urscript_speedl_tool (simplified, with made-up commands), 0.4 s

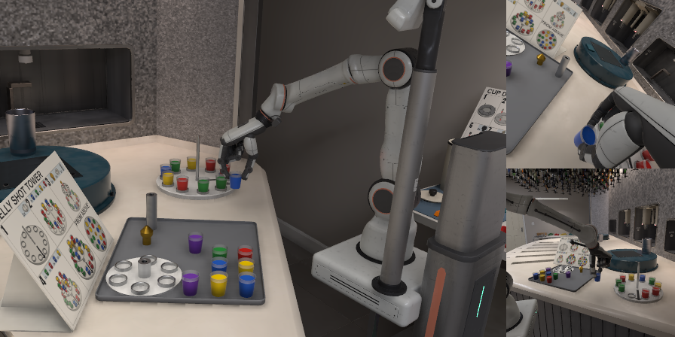R -20 591 1639, 0 100 -2, -100 0 4, 20, tips 22 39 176, 22 95 178, 9 64 89, -14 61 80, -31 59 72. Camera 719, 2 33 94, 100 -6 0

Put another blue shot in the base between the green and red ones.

speedl(in_tool([-0.234, 0.045, -0.022, 0.01, 0.00, 0.47]), a=5)
rq_move(247)
set_thumb([0.000, 0.000, 0.000])
set_index([0.000, 0.000, 0.000])
set_middle([0.000, 0.000, 0.000])
set_ring([0.000, 0.000, 0.000])
set_little([0.000, 0.000, 0.000])
